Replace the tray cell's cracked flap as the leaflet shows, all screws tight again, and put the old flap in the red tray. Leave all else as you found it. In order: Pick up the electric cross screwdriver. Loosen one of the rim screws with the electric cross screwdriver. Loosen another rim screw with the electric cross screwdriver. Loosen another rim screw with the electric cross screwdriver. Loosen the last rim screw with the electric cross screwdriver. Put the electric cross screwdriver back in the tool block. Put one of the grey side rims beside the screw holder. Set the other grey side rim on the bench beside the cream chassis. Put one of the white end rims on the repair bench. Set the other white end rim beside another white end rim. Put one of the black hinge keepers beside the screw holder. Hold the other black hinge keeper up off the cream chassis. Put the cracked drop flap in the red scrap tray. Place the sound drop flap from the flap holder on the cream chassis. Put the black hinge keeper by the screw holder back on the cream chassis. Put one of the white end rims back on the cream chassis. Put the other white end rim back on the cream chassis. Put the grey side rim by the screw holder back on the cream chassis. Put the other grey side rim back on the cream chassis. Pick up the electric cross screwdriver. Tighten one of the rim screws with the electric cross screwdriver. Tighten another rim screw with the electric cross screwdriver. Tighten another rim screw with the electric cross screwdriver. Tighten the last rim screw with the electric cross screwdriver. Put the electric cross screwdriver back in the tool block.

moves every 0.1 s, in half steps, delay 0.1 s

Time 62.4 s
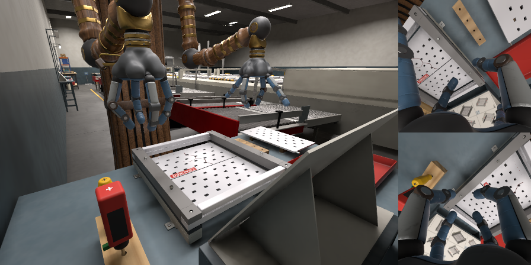C520 R468533372500600500582500557062t500459678i541500679m500541679r459499679e402486449 L560535451500600499576500565054t500537679i644500659m500463679r354500658e491488526

hold
L497498503
R499498501
hold
L499498501
hold
B500501500
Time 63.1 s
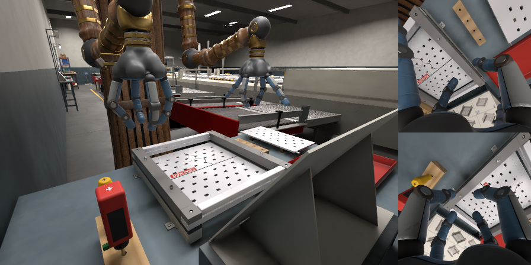C520 R468533372500600500582500557062t500459678i541500679m500541679r459499679e402486449 L560535451500600499576500565054t500537679i644500659m500463679r354500658e491488527

B500507496
B499518490
B497529483
B496539477
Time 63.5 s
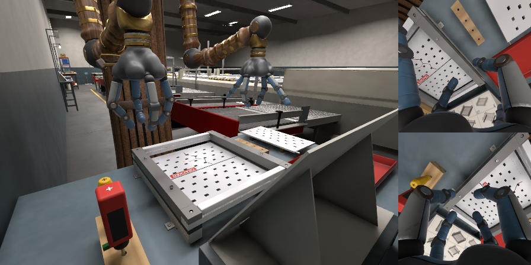C520 R468533374500600500584500555062t500459678i541500679m500541679r459499679e405486454 L563535451500600500578500563054t500537679i644500659m500463679r354500658e497488529

B496548473
B496552471
B496552471
R498500499 B496550472
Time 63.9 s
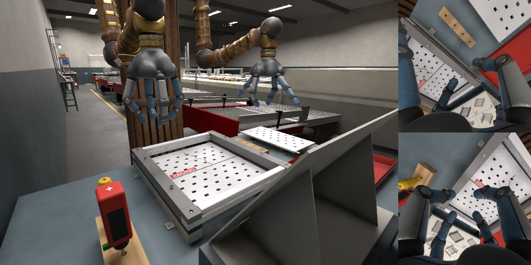C520 R475532387500600500589500546062t500459678i541500679m500541679r459499679e417486470 L577535455500600499583501555054t500537679i644500659m500463679r354500658e515488537

B496544474
B497536479
L493496500 B498526485
B499514492
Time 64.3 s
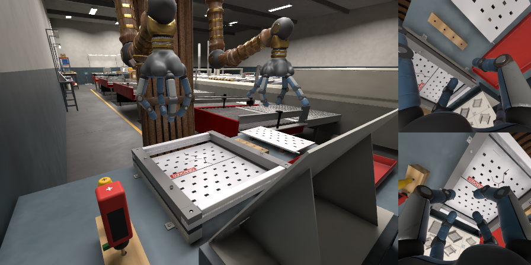C520 R479533394500600500591500541062t500459678i541500679m500541679r459499679e427486481 L585535455500600499586501550054t500537679i644500659m500463679r354500658e529488541

hold
hold
hold
hold
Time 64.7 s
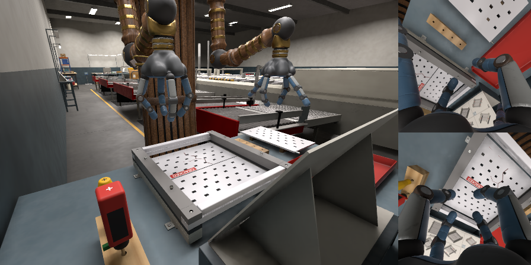C520 R478533393500600500591500541062t500459678i541500679m500541679r459499679e428486482 L583535454500600499587500550054t500537679i644500659m500463679r354500658e530488541

hold
hold
hold
hold
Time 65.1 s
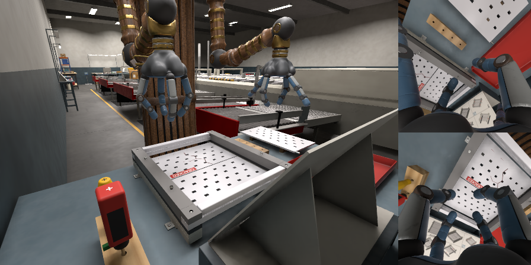C520 R479533393500600500591500541062t500459678i541500679m500541679r459499679e428486482 L584535455500600499586500550054t500537679i644500659m500463679r354500658e530488541

hold
hold
Rt500496502i505500502m500503501r494501501
Rt500480506i532500506m500520505r468501506
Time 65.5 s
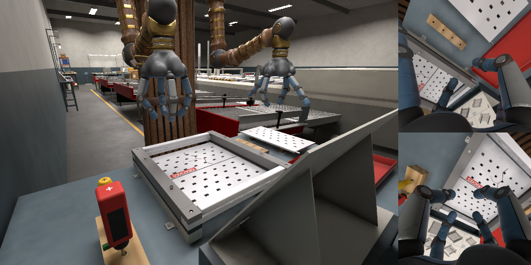C520 R478533393500600500591500541067t500456680i544500681m500543680r456500680e428486482 L584535454500600499586500550054t500537679i644500659m500463679r354500658e530488541

Rt500459506i568500499m500543505r432500500
Rt500445500i589500481m500552500r421500488
Rt500454495i572500472m500548495r431500475
Rt500473494m500530494r466500483
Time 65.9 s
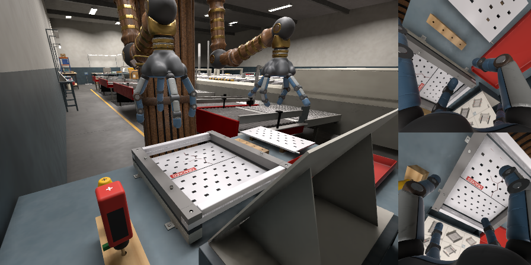C520 R478533393500600500591500541185t500396681i637500665m500601681r368500668e428486482 L584535454500600499586500550054t500537679i644500659m500463679r354500658e530488541

Rt500489496r484500489
Ri505500496r490500492
hold
R497498501t500507500m500497500 L496498502
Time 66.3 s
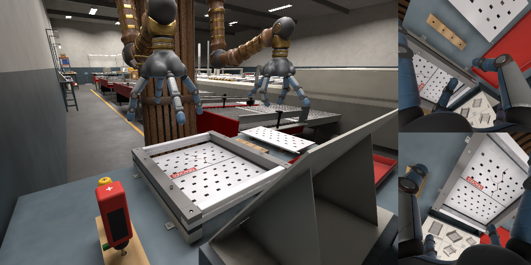C520 R478533393500600500591500541195t500390679i646500657m500609679r355500659e428486482 L584535454500600499586500550054t500537679i644500659m500463679r354500658e530488541

R487498494500494500500t500515500m500491500 L483498497
R476500485500488500500m500488500 L467496492500498500500
R464500475500482500500t500508500m500489500 L445496483500496500500
R455500470500480500500t500505500m500489500 L427494477500494500500
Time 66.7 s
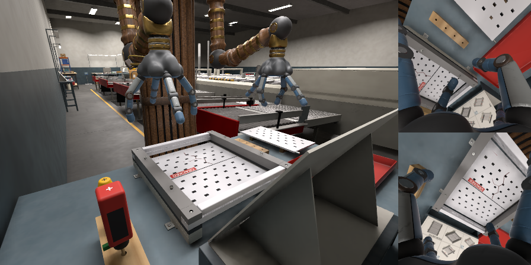C520 R472533389500600500586500551170t500406679i646500658m500595679r354500658e428486480 L575535451500600499585500552054t500537679i644500659m500463679r354500658e528488542

R459500475500482500500t500504500m500489500 L415494474500494500500
R473500483500488500500t500505500m500489500 L411494473500494500500
R486498492498494499500t500506500m500489500 L415494474500496500500
Rt500507500m500489500 L426494476500496500500
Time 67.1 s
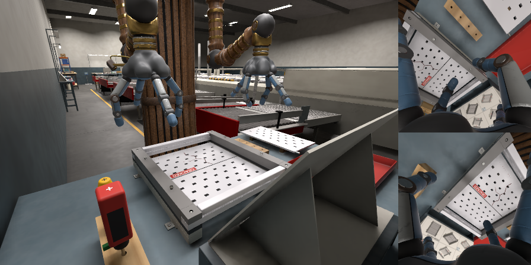C520 R467533385501600500582499557152t500412679i646500658m500583679r354500658e427486479 L558534446501600500583500556054t500537679i644500659m500463679r354500658e526488542

Rt500508500m500489500 L445496483
Rt500508500m500488500 L466496491499498502500
Rt500508500m500488500 L483498497
Rt500508500m500488500
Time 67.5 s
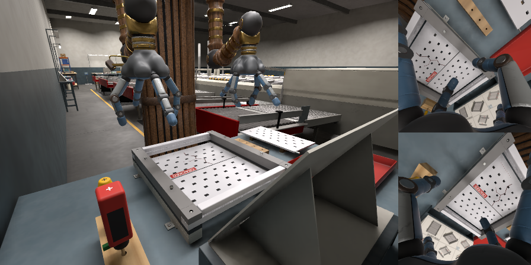C520 R468533385500600500582500557124t500423679i646500658m500567679r354500658e427486479 L549533443501600500582500557054t500537679i644500659m500463679r354500658e525488541

Rt500508500m500488500
Rt500508500m500488500
Rt500511500m500488500
Rt500512500m500487500
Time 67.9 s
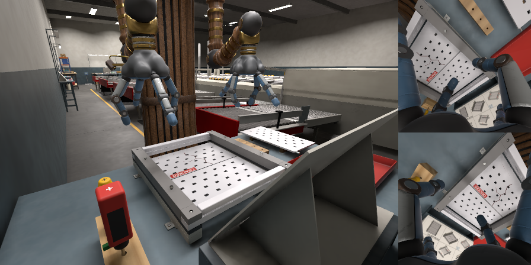C520 R468533385500600500582500557098t500435679i646500658m500553679r354500658e427486479 L549533443500600500582500557054t500537679i644500659m500463679r354500658e525488541

R498500503t500512500m500487500
R498506503t500512500m500487500e505506496 L499506502e504506493
R499518502t500512500m500494500e505518496 L499518502e504520493
R501530503t500512500m500494500e504530493 L501530503e504532493
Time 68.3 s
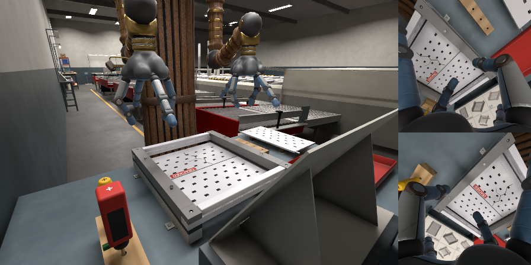C520 R467536385500600500582500557069t500451679i646500658m500540679r354500658e427488479 L549536443500600500582500557054t500537679i644500659m500463679r354500658e525490541

R501538503t500512500e503538495 L501540503e503538495
R499548502t500503499m500494498e502540497 L499548502e502540497
R499548502t500509496i495500504m500484493r503500502e502540497 L499546502e502540497
R499544502t500504500i501500500m499500500r500500499e502540497 L501544503500500500500e502540497
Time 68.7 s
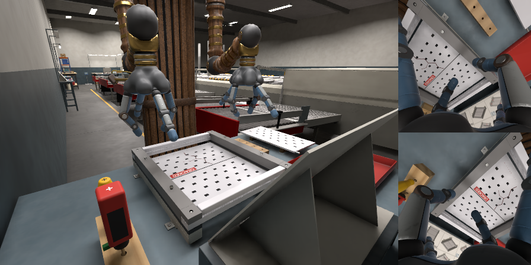C520 R467547385500600500582500557047t500462677i643500660m500529675r356500660e427497479 L550547442500600500582500557054t500537679i644500659m500463679r354500658e525499542

R501540503t500505499i499500501m500496499r501500500e502540497 L499540502e502540497
R501538503t500510497i495500504m500488495r505500505e503538495 L499538502e503540495
R499534502t500516493i492500506m500478489r506500505e503538495 L501534503e503540495
R499534502t500497503i503500498m500509504r498500498e503538495 L501536503e502540497
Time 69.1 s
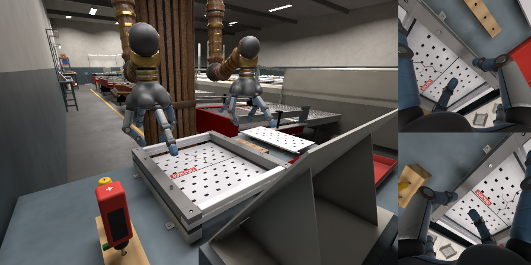C520 R467556385500600500582500557022t500475673i639500663m500516670r361500664e427506479 L550556443500600500582500557054t500537679i644500659m500463679r354500658e525508541

R499540502r495500496e502538497 L499540502e502540497
R499540502r494500495e502538497 L498540503e502540497
R498538503t500497501r495500496e502538497 L498538503e502540497
R501536503m500503500r497500497e503538495 L499536502e503540495
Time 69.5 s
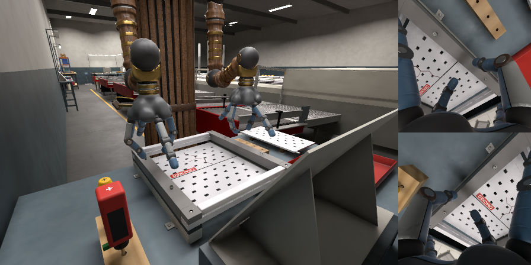C520 R467564385500600500582500557052t500464679i645500659m500535679r356500659e427515479 L549564443500600500582500557054t500537679i644500659m500463679r354500658e525517542

R501536503i502500498r498500498e503538495 L499536502e503540495
R499534502r498500498e503538495 L499536502e503540495
R499528502r497500497e504538493 L501530503e504540493
R499516502e504528493 L502516501e504528493
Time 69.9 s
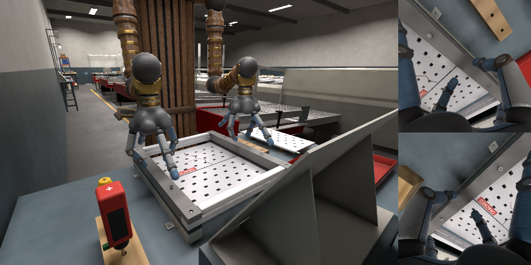C520 R467572385500600500582500557053t500464679i644500659m500537679r356500660e427524479 L549572443500600500582500557054t500537679i644500659m500463679r354500658e525526541

L500504500
hold
hold
hold
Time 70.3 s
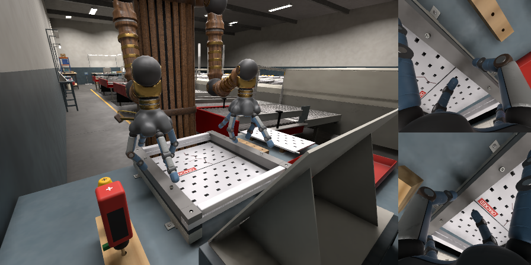C520 R467572385500600500582500557053t500464679i644500659m500537679r357500660e427525479 L550572443500600500582500557054t500537679i644500659m500463679r354500658e526528541

Rr496500496
R501506503 L501506503
R501524503 L501524503
R501538503499500502500 L501538503
R501540503 L501540503
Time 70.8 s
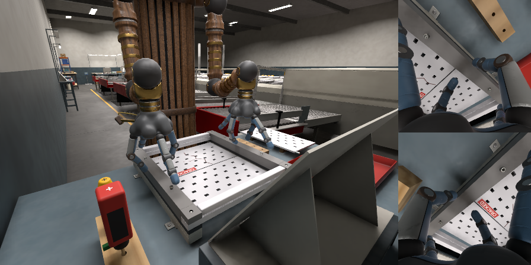C520 R468576386500600500582500557053t500464679i644500659m500537679r357500660e427525480 L550576443500600500582500557054t500537679i644500659m500463679r354500658e525528542

R501534503500500500500 L501534503
R498518503 L501518503
R499504502
hold
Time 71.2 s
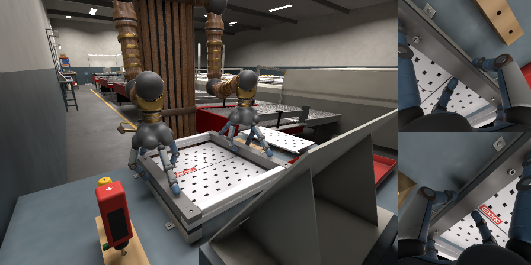C520 R468582386500600500582500557053t500464679i644500659m500537679r357500660e426526480 L550582443500600500582500557054t500537679i644500659m500463679r354500658e524528543

hold
Rt500504500i502500498m500496500r497500498 Lt500496500i502500498m500503500
Rt500505500m500495500 Lt500495500m500504500
Rt500505500 Lt500495500m500505500
Rt500505500m500495500 Lt500495500i502500498m500505500
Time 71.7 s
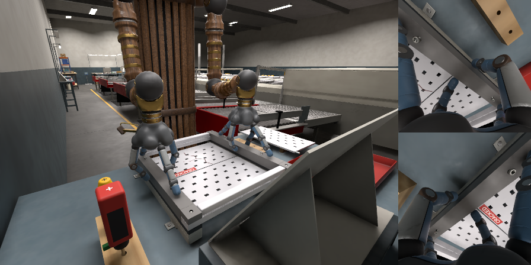C520 R468582386500600500582500557045t500468679i643500660m500533679r355500658e426526480 L550582443500600500582500557046t500532679i644500660m500467679r354500658e524528543

Rt500505500m500495500 Lt500495500m500505500
Rt500505500m500495500 Lt500495500m500505500
Rt500505500m500495500 Lt500495500m500505500
Rt500506497i502500498m500491496r501500501 Lt500498499m500502499
